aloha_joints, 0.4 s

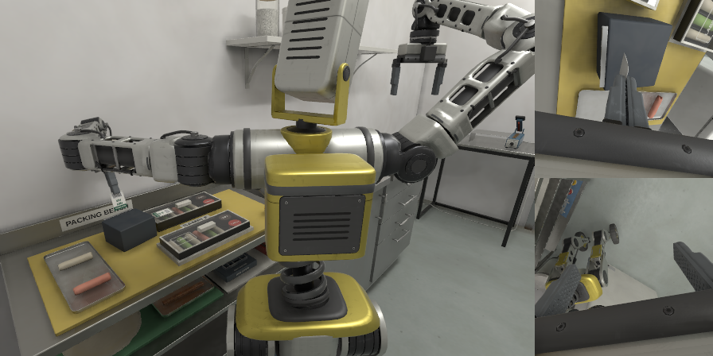R joints 7 136 20 93 -39 109 -163, 301 -356 481, 0 0 -100, 0 -100 0, 110. L joints 88 73 -87 56 -81 109 -60, 371 553 169, -25 -26 -93, -65 -67 36, 0. Torso joints 459. Base. Camera -533 111 537, 94 -6 -35, -6 -100 0
[1.538, 1.279, -1.517, 0.973, -1.409, 1.909, -1.040, 0.00, 0.125, 2.379, 0.350, 1.617, -0.687, 1.895, -2.843, 1.00, 0.459, 0.000, 0.000, 0.000]

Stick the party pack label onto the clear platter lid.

[1.521, 1.312, -1.517, 1.294, -1.400, 2.013, -1.140, 0.00, 0.126, 2.379, 0.350, 1.617, -0.687, 1.895, -2.843, 1.00, 0.459, 0.000, 0.000, 0.000]
